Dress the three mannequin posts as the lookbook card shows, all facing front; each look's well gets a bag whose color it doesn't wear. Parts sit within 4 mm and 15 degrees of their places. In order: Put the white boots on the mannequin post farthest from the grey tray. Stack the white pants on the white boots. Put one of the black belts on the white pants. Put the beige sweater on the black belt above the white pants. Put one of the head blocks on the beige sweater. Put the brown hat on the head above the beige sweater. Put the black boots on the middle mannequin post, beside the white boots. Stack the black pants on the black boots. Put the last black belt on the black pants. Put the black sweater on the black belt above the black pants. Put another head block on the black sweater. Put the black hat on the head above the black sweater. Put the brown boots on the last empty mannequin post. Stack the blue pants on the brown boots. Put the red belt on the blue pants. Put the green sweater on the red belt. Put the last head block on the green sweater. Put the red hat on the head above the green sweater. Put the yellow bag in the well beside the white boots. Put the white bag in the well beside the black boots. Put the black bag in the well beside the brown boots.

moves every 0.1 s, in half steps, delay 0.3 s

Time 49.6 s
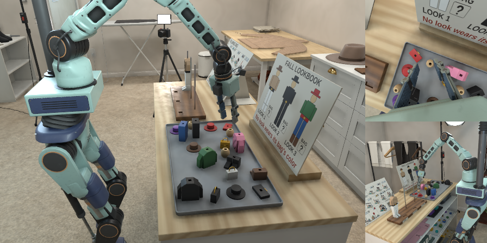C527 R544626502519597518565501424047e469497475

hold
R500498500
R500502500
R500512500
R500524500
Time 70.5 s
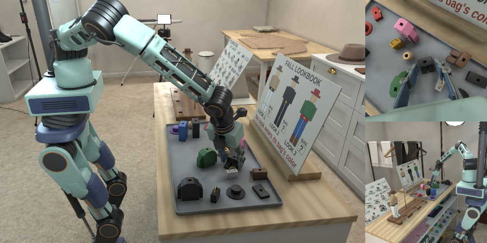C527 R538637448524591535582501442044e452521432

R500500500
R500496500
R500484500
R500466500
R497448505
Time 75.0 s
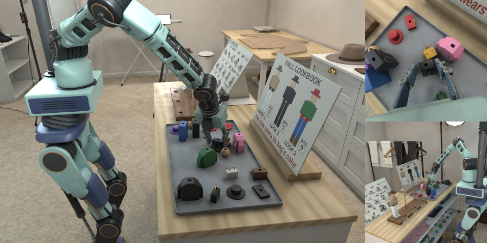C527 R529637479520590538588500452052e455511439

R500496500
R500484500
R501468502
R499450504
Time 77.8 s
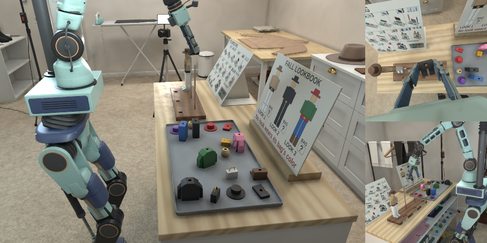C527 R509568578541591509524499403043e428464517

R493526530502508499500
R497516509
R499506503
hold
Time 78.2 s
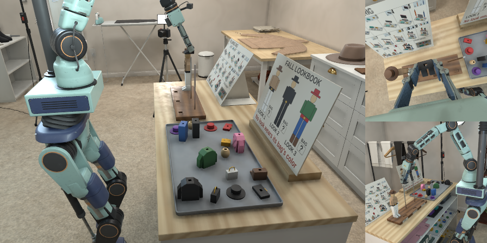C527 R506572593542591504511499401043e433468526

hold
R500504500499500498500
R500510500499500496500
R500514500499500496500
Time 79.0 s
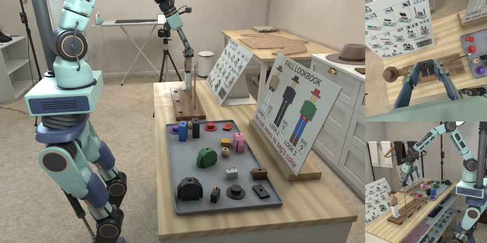C527 R506577595544590503510499400043e433469529

R500564500e522520520
R500578500e526526527
R500586500e525530536
R498592501e521534544
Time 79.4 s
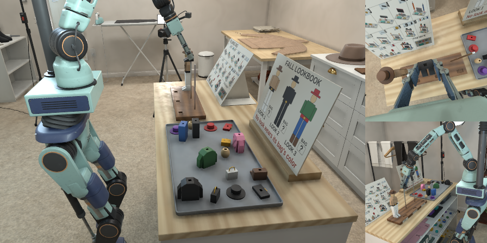C527 R506583594544590503510499400043e435471531

R498594501e520538548
R498592501e517542549
R498592501e513546552
R500586500e510546549
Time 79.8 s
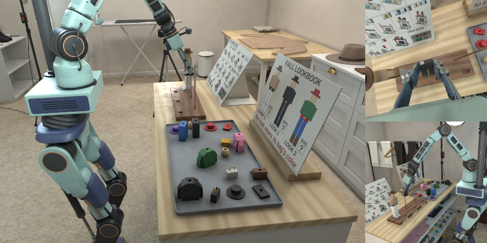C527 R506602594544590503510499400043e440478539

R500574500e507544546
R500558500e502536537
R500540500e499526528
R500526500e499518517
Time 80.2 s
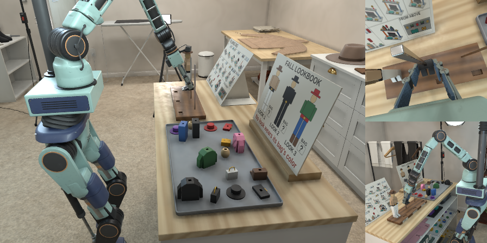C527 R506621594544590503510499400043e444488549

R500516500500500500512e501510510
R500508500e501504504
Re501502502
hold
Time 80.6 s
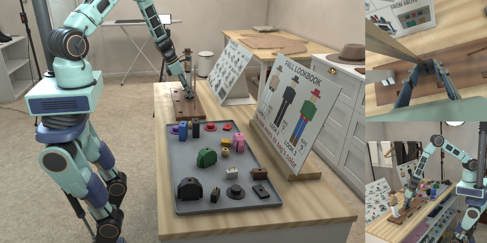C527 R506631594544590503510499400043e444494556

hold
hold
R500484500
R500466500
R499438498
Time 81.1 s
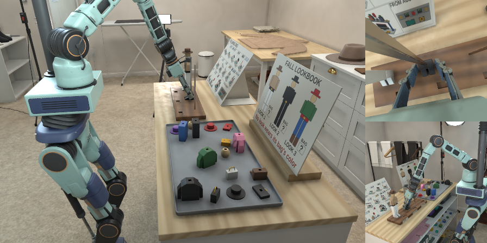C527 R506632594544590503510499400055e444495557

R499416498
R501396497
R501384496500498500482
R500380494501496502500
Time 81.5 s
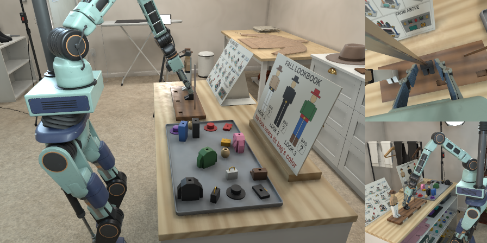C527 R506620594544590504510499400055e443487549

R501378491499496503500
R503380491499496503500
R501386489499494503500
R501402485499492503500
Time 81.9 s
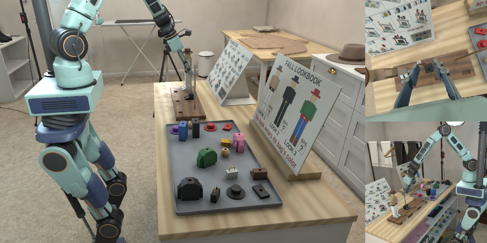C527 R506594593544590505512499401037e438474534

R503428478499490504500
R505458458498480507500
R505482433497466509500
R506500403496454514500
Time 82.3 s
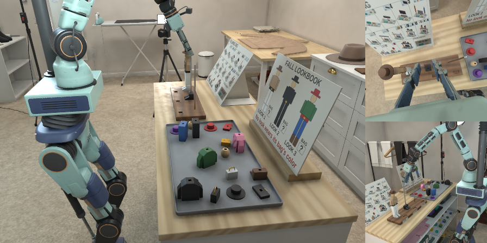C527 R506573589541591507518499402037e432467522

R506508386493444517500e501490422
R508514379491440516500e511498425
R507520382490440514500
R505538395489446512500
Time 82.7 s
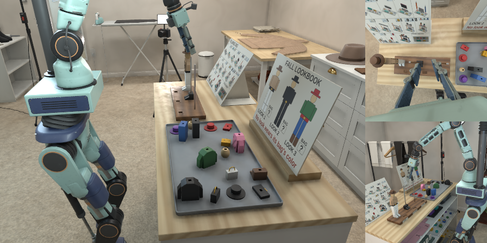C527 R507571570529595515548500412037e430463508

R506556403487450511500
R505570408486454509500
R506578405485454507500
R503582402485454507500
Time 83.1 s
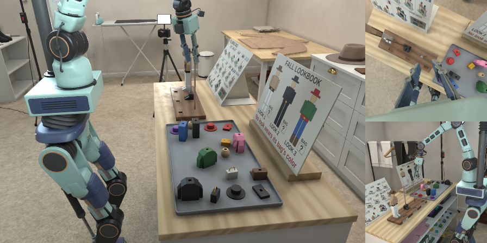C527 R508577550515597517576500435037e432464498

R506582405487454504500
R505582408486454503500
R504580412486456503500
R504578423488462502500
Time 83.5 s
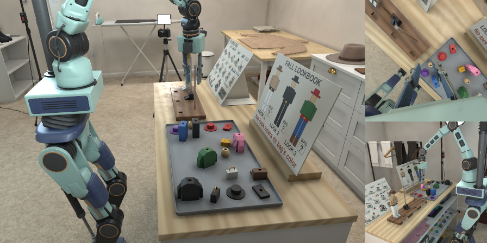C527 R509594529504599511594500466037e443470489

R503568440489472499500
R502552461491482499500
R501538478496490499500
R501518491497496499500
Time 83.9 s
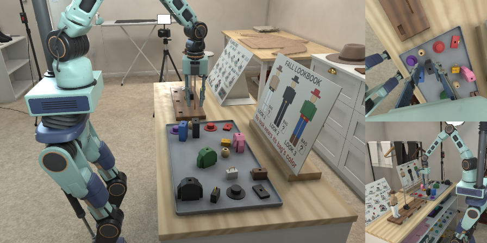C527 R510611511499600504600501496037e454479481

hold
hold
hold
R500516500
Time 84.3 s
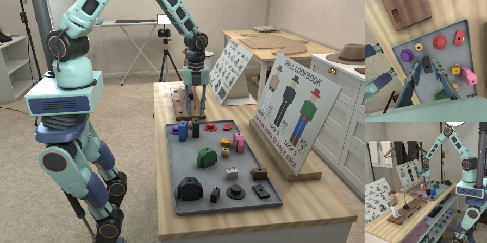C527 R510618507499600500600500503037e458483480

R501530502
R501534502
R500530500500500500482
R500518500e510512492
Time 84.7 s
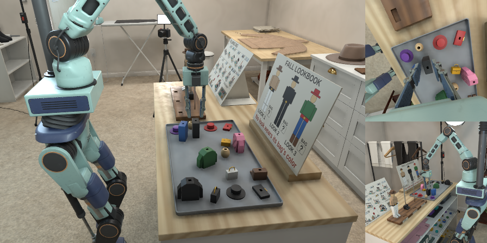C527 R510620507500600500600500503037e459483480

Re503506491
hold
hold
hold
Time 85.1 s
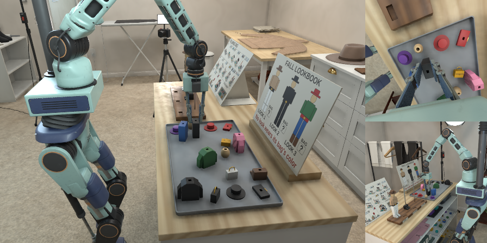C527 R510625507500600500600500503027e462487480

R500496500500500500491
R500484500
R499468504500504500500
R499444515500516500500
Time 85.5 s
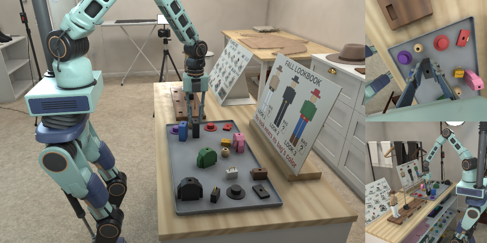C527 R510625507500600500600500503027e462487480

R500422525500528500500
R500408544501546502500
R500404557501560502500
R498410564501564502500
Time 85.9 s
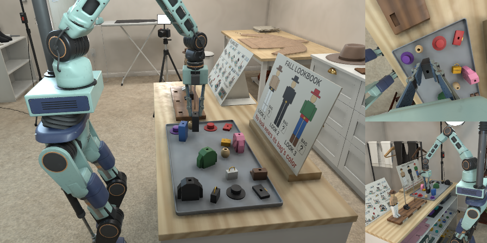C527 R510616509500600500600500494027e458483481

R498414564500566500500
R500420563500568500500
R501420565501568502500
R498422564501568502500
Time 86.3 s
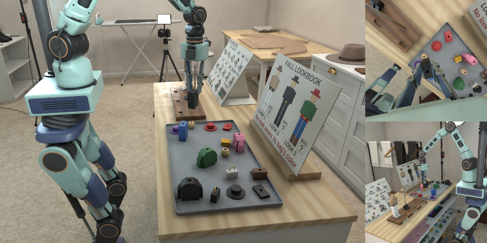C527 R510596522500600500588500452027e448473489

R498422564500568500500
R498420564500568500500
R500422563500566500500
R501432559500564500500
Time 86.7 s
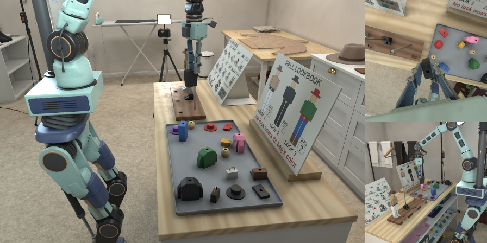C527 R509576537500600500547500412027e440467500

R500442557501560502500
R498460551501554502500
R499478549500552500500
R499490553500556500500
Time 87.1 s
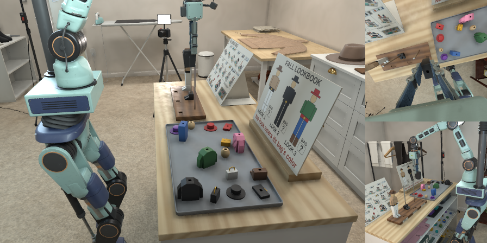C527 R509561550500600499501499400027e437466507

R499494559500562500500
R500496563500566500500
R499496566500568500500
R499496566500568500500
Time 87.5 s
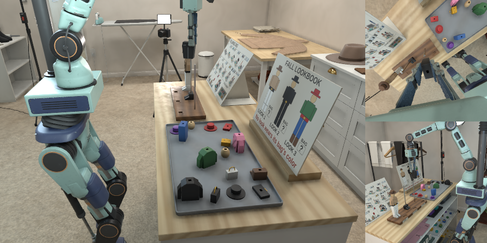C527 R509558560499600499465499406027e439468511

R499496566501570497500
R498500562501568497500
R498504562500566500500
R499512553500556500500
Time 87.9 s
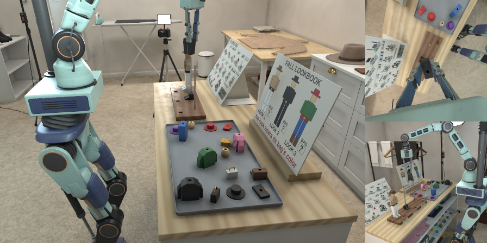C527 R509557575499600499424499435027e442471520

R500520544502548499500e513518527
R500524532502534499500e512514517
R501522521502522499500
R499514511500512500500
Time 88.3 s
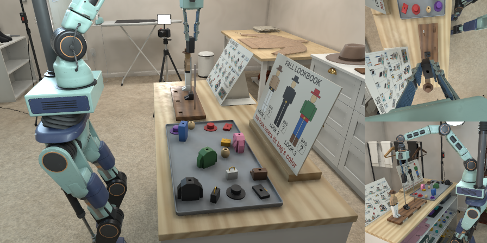C527 R509559587499600499403499476027e444475529

R499504503500504500500
hold
hold
hold
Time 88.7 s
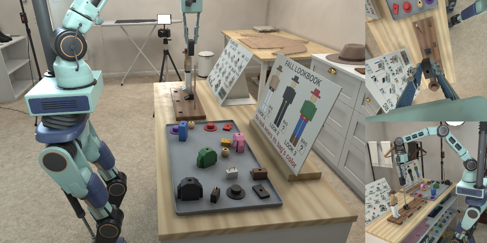C527 R509563591499600499400499490027e446478532

R499504496499500498500
R500508494
R501508496499498498500
R499508498
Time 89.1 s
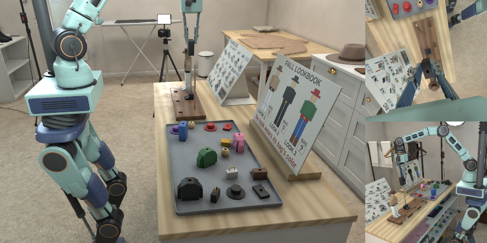C527 R509563590500600499400500490027e445477532

R500508500500500500500
R500510500
R500520500
R500532500
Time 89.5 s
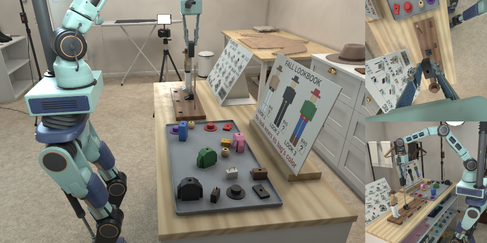C527 R509565590501600499401501489027e445477531

R500550500
R500564500
R498582501
R500592500
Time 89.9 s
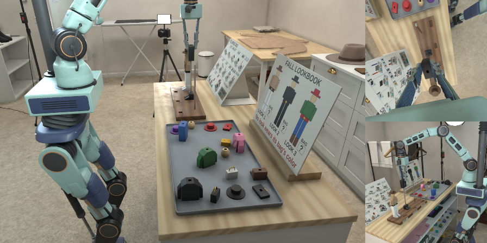C527 R509572590501600499401501490027e446478532

R500594500
R500592500
R499588498
R500576500e525530511
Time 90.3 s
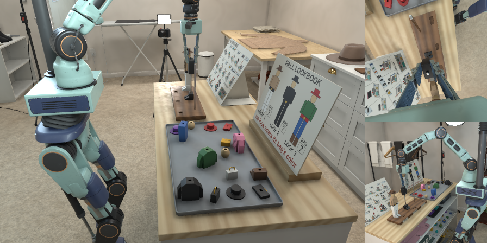C527 R509591590500600499401500490027e451483535

R498560501
R500544500
R500528500
R500516500500500500513
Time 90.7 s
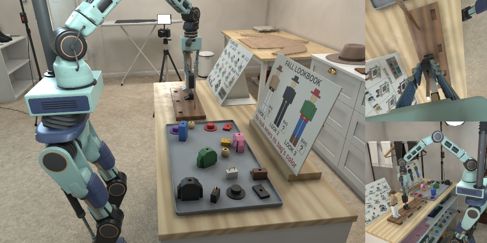C527 R508607590500600499401500490027e455488538

R499508498
hold
hold
hold
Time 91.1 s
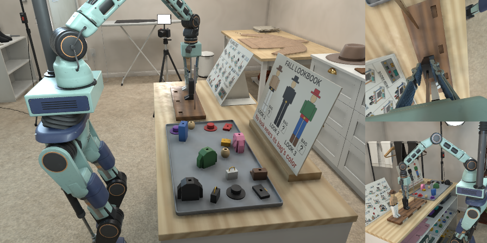C527 R508612590500600499401500489034e457492540

hold
R501484497
R502464493500502500526
R506440479500504500500
R509422465502508499500
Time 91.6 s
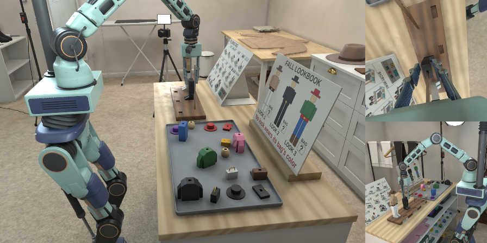C527 R508612590500600499401500489040e457492540

R516406446503512501500
R518398433503516501500
R518402429501516502500
R518408429500516500500
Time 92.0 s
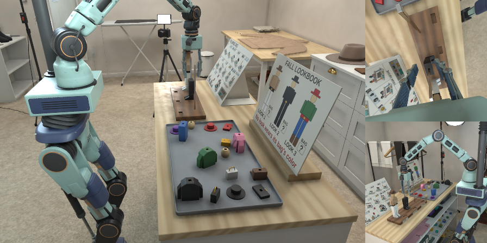C527 R510601586501600499400501493061e453485535

R519430430502516499500
R520454426503516501500
R525484411501520502500
R529506398501524502500
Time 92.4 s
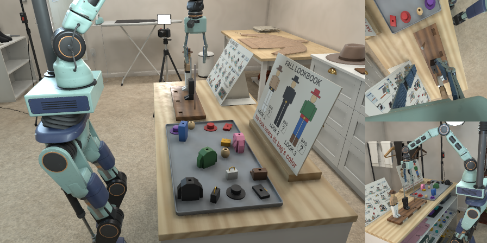C527 R514577569501600501400501506066e444473522

R531526386502526499500e508496455
R531538384504526499500
R531544384504526499500
R531546386502526499500
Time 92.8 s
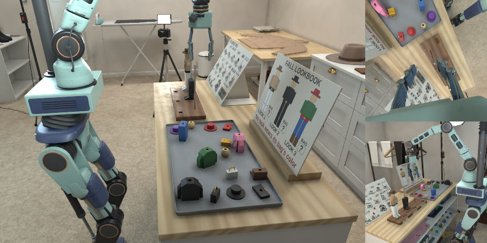C527 R519574552501600503402500520066e444471516

R529546385502526499500
R530546387502526499500
R531546384501526497500
R531546384501526497500
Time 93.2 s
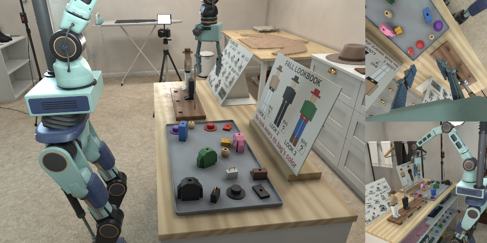C527 R525583526502600505408500539066e447472507

R530544387503526497500
R530544387503526497500
R531546384501526497500e535536448
R531546386501526497500e535540446
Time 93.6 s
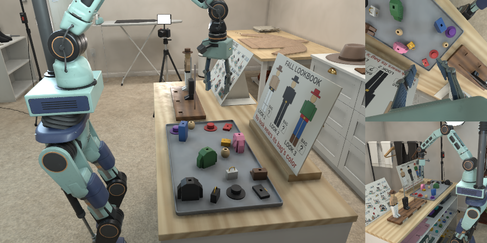C527 R531593501504600507417499556066e454476499

R530546387501526496500e533544447
R530546387501526496500e530548446
R530544387501526496500
R531546384501526496500
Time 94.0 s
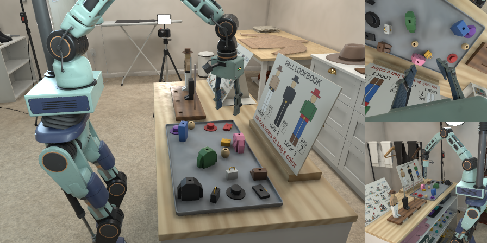C527 R538603477506599508430499571066e462484488

R531546386501526496500
R531546386501526496500
R530548389501526496500
R528552389501524496500
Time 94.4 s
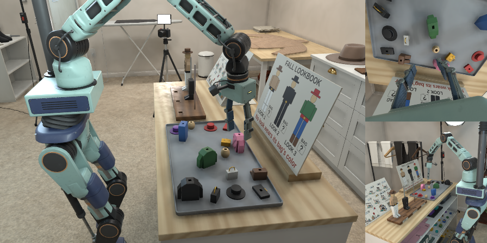C527 R544613452510599508445499583066e469496476

R526552403501522496500
R524550420501518496500
R518544446499512496500
R509534470497508499500
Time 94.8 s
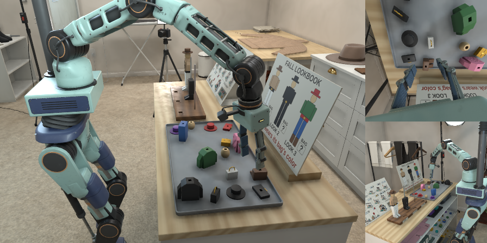C527 R551625424513599506464499593066e475520460

R505516490
hold
hold
hold
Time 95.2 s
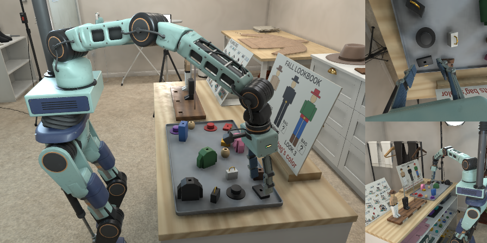C527 R554634414515599505472499596066e476531456

R500512500
R497522499
R497524499
R500518500500500500478
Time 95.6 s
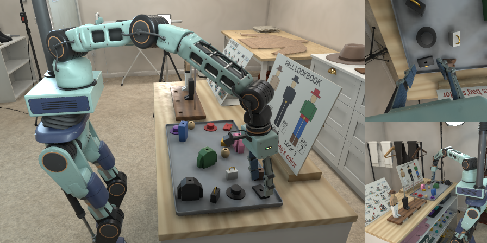C527 R554634414515599505472500596066e476532456

R500510500
R500504500
hold
hold
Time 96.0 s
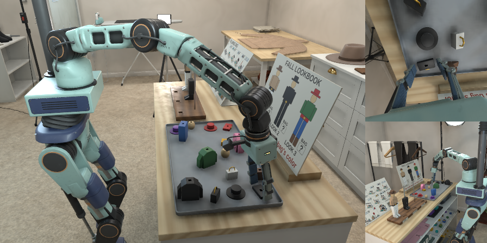C527 R554639414515599505472500596064e476535456

hold
R500498500
R501484502500498500500
R499466509500496500500
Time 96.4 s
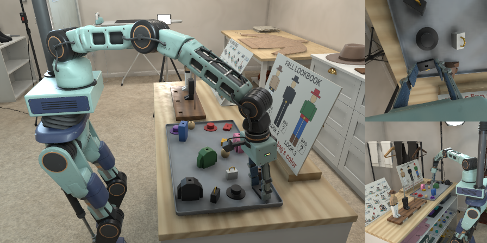C527 R554639414515599505472500596052e476535456

R492446528500488500500
R487436551500476500500
R482432578500464500500
R475436597501454502500e477406531
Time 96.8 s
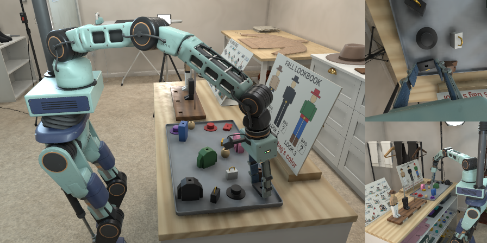C527 R554636415515599505471500596052e476531456

R472442611501448502500
R470450613503448501500
R471454615503448503500
R471454615501446504500
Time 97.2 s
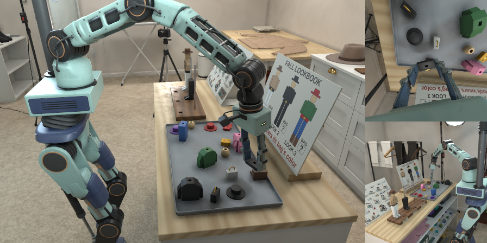C527 R550622430514599508448501585052e472511463

R472454617501444502500
R472454617503444501500
R472454613503448501500
R472456613501448502500
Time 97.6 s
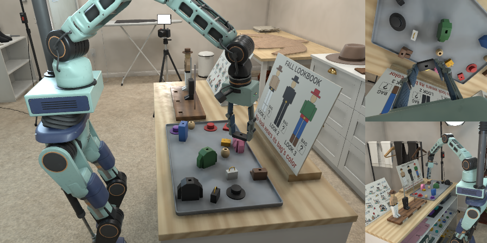C527 R543610458508599514416500554052e465493474

R471454615501446502500
R470454613501446502500e479472530
R472454613503448501500
R473454615503448501500
